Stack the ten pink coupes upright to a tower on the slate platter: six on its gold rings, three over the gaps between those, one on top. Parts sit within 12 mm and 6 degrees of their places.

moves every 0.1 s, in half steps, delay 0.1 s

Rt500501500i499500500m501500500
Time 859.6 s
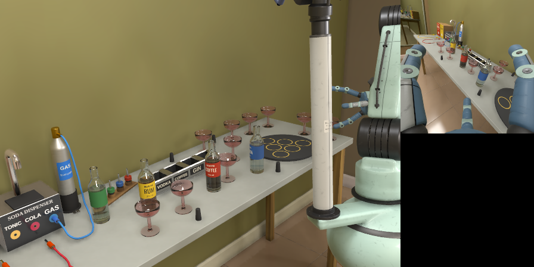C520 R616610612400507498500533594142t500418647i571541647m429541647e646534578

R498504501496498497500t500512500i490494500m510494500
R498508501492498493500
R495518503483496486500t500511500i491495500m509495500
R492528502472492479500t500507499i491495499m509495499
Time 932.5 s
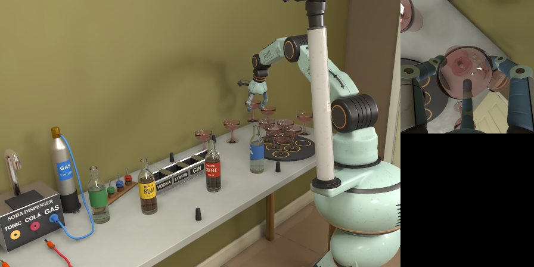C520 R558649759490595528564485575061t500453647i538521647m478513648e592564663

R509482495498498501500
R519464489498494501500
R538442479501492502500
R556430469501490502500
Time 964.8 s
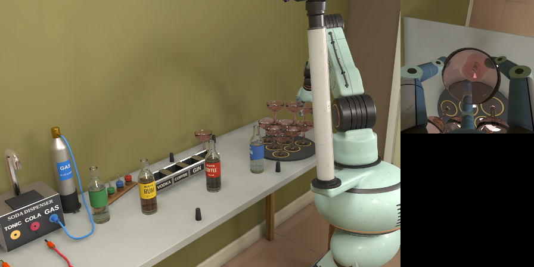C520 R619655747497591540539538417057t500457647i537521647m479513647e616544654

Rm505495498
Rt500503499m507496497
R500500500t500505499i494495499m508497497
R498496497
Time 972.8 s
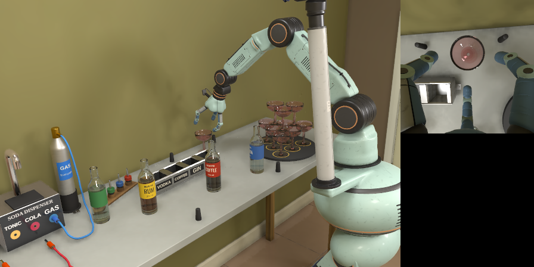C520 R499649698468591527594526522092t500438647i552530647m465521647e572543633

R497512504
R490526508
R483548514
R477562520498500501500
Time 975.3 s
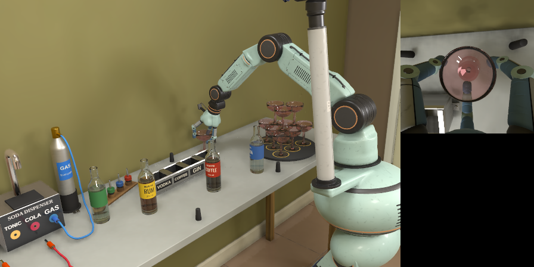C520 R492668703468591526594527521065t500453646i539524647m475514647e563558641

R502488499
R503474498
R509448500
R519428501
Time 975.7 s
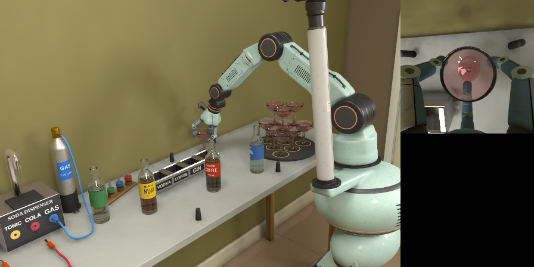C520 R493664703468591526594527521065t500454646i539524647m475515647e565554639

R525428500500502500500
R525442500
R516466500499502498500
hold
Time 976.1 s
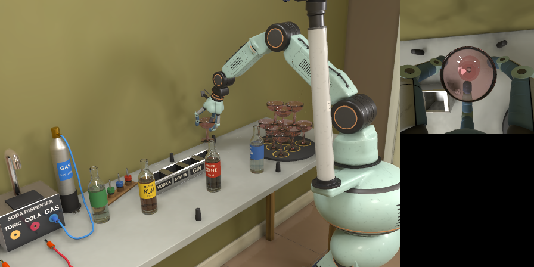C520 R498650703468591527594527521065t500454646i539524647m475515647e571546636

hold
R500500500
R502496499
R511480499
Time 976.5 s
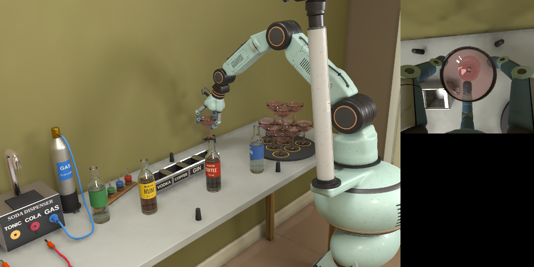C520 R498650703469591527594527520065t500454646i539524647m475515647e571546636

R522462499500502500500
R543436499500506500500
R561418498500508500500
R573414496500510500500
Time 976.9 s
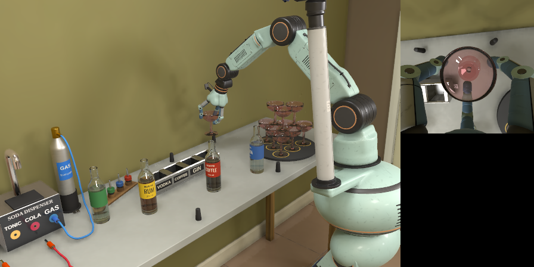C520 R503642703469591527595527518065t500454646i539524647m475515647e575541633

R580418497500512500500
R584428499500514500500
R591432500499516498500
R598440500499518498500
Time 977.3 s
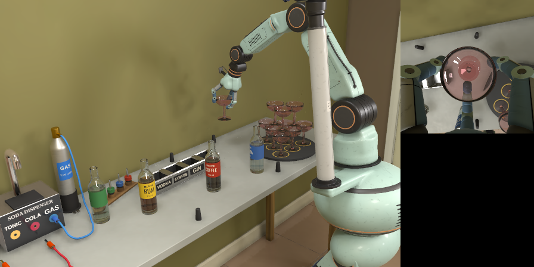C520 R520625702471591530596527510065t500454646i539524647m475515647e588529625

R601450501500520500500
R600462499499520498500
R601468501499522498500
R602474503499524498500
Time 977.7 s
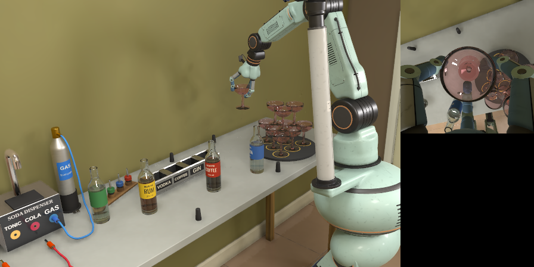C520 R542614702475591534596527497065t500454646i539524647m475515647e600521615

R607476503499526498500
R609478503499528498500
R611480502500528500500
R601484501500526500500
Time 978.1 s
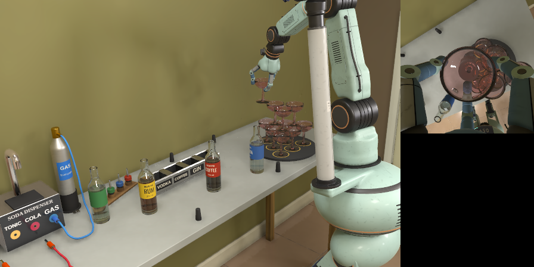C520 R565608703482591538594527478065t500454646i539524647m475515647e608517607

R589490503499524498500
R561498503501518497500
R536504503501512497500
R516506500
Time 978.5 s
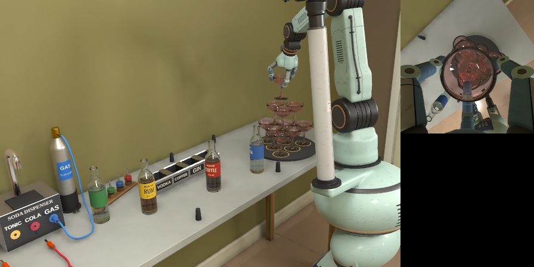C520 R584606703489591541588528462065t500454646i539524647m475515647e611516601

hold
hold
hold
R500508500
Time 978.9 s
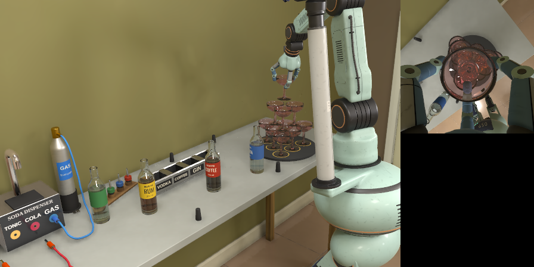C520 R586607703490591540588527461065t500454646i539524647m475515647e611516601

R500520500
R501530502
R501534502
R500528500
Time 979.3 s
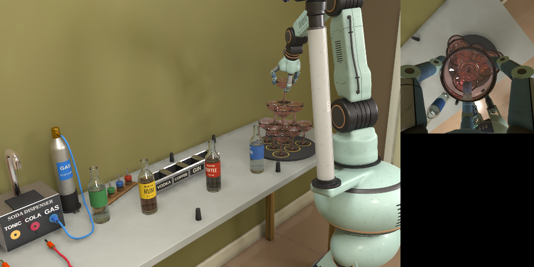C520 R586612703490591540588527461065t500454646i539524647m475515647e611516603

R499516498
R499506498
R500502500
hold
hold
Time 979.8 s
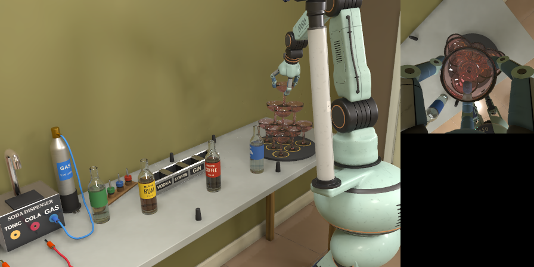C520 R586615703490591541588527461064t500454646i539524647m476515647e610517605

Rt500489500i507504500m495503500
Rt500490500m496502500
Rt500490500i507504500
Rt500490499i507504500m496502500
Rt500493500i507503500m496502500
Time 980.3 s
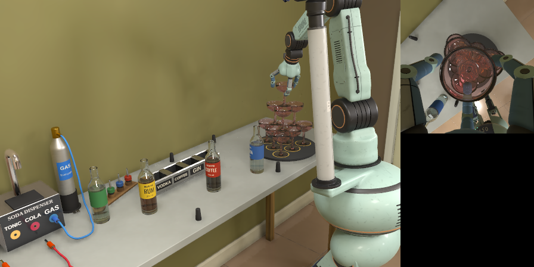C520 R586615703490591540588527461079t500444647i546528647m472517647e610517605

Rm496502500
Rm496502500
Rm496502499
Rm496502499
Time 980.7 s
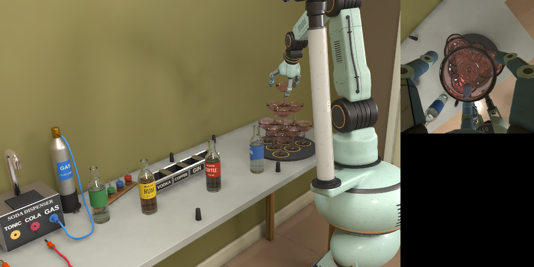C520 R586615703490591540588527461091t500438647i551530647m467519647e610517605

hold
hold
hold
R502490495t500496500i506503500m478512500
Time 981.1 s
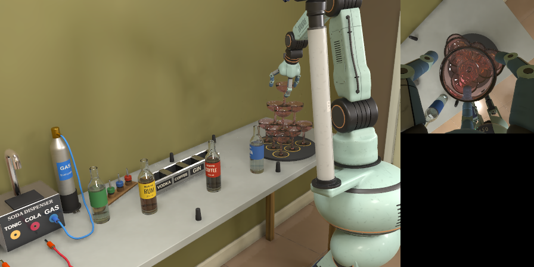C520 R586615703490591540588527461093t500438647i552530647m464521646e610517605

R503476489t500485500i516509500m468518500
R506454478t500481500i517509500m471516500
R508436466t500488501i514508499m480511499
R512422448t500495500m491505499
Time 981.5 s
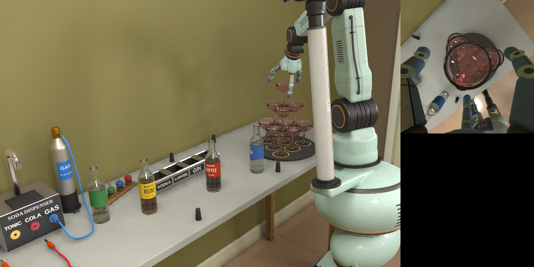C520 R587606699490591541588527461142t500420647i569540647m433538647e613515597

R516420434t500496499
R517436431t500497499
R516454434t500499500
R512472448t500501500
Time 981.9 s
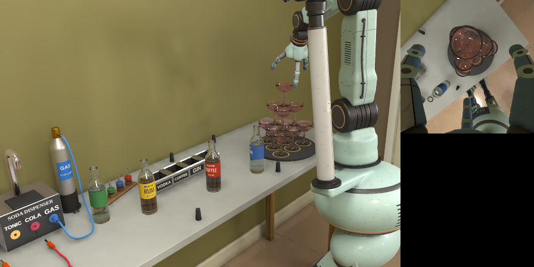C520 R590593686490591541588527461142t500417646i571541646m429541647e616514582

R508486466
R504494486
hold
hold
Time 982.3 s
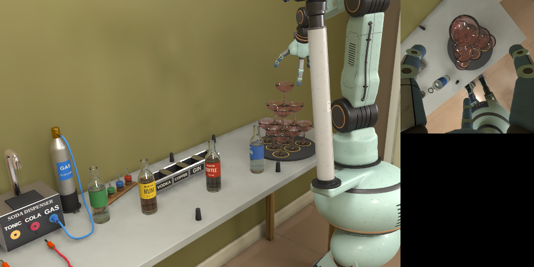C520 R591590680490591541588527461142t500418646i571541646m429541647e619515573

hold
hold
hold
hold
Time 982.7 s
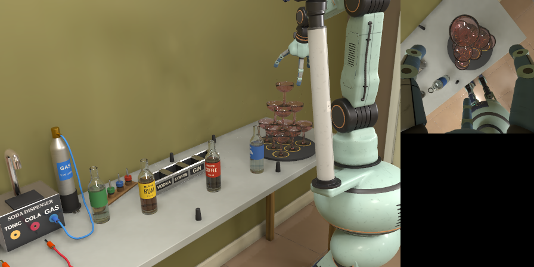C520 R591590680490591540588527461142t500418646i571541646m429541647e619515573

hold
hold
hold
hold
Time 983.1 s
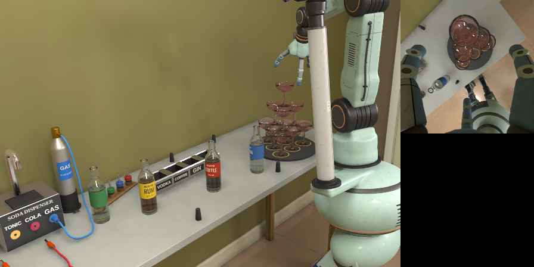C520 R591590680490591540588527461142t500418646i571541646m429541647e619515573

done
